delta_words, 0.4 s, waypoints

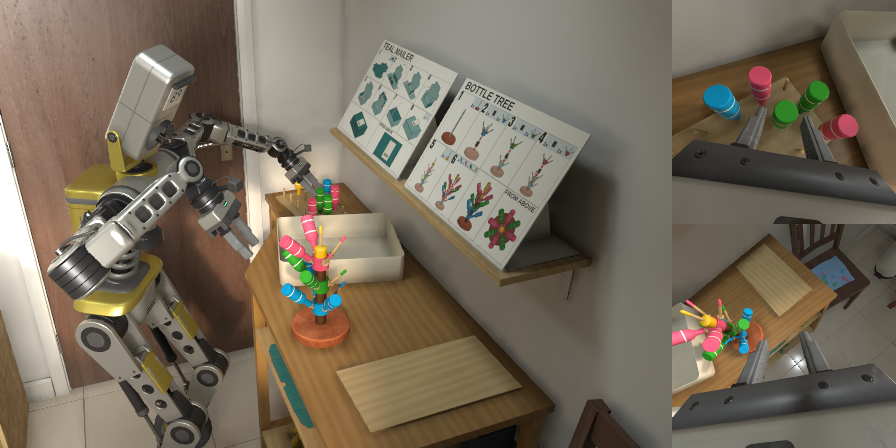R -179 673 1144, 60 79 -7, -13 0 -99, 43. L -61 945 2017, 68 71 -19, -28 1 -96, 48. Base. Camera 1047, 1 47 88, 100 -1 0

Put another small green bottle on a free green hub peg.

R right 0 L right 16 down 16 near 4 tipaway 0 B500500500
